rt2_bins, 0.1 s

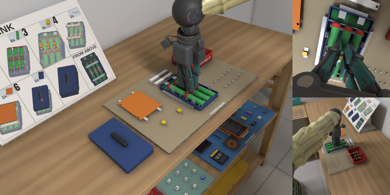R 683 195 49, 0 0 -100, 36 -93 0, 11. Camera 103 533 556, 73 -24 -64, -39 -92 -9

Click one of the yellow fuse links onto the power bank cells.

0 128 128 130 128 128 128 207
